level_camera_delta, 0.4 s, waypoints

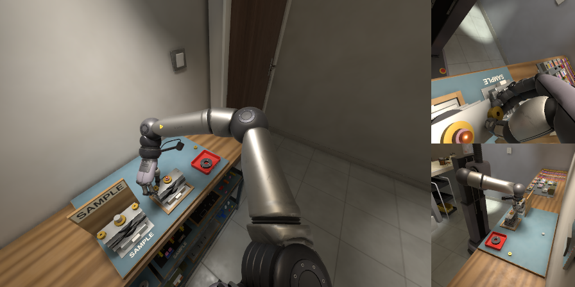R -203 464 289, 0 100 1, -22 1 -98, 12, tips 13 27 104, 20 51 105, 5 52 105, -8 36 47. Base. Camera 584, 0 67 74, 100 0 0

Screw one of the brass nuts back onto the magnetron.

R500499499499611501488t500512496i499495499m500493497r500499501 B500500500
